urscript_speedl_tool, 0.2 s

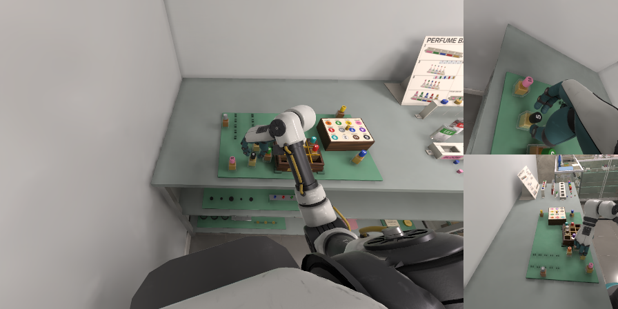R 80 559 416, 0 100 0, -90 0 43, 27, tips 14 26 125, 24 68 126, 6 68 125, -10 41 66, -21 39 60. Base. Camera 642, 0 81 59, 100 0 0

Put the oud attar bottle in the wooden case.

speedl(in_tool([0.002, 0.000, 0.021, 0.00, 0.00, 0.00]), a=5)
rq_move(184)
set_thumb([0.000, 0.000, 0.000])
set_index([0.000, 0.000, 0.000])
set_middle([0.000, 0.000, 0.000])
set_ring([0.000, 0.000, 0.000])
set_little([0.000, 0.000, 0.000])
set_base([0.000, 0.000, 0.00])
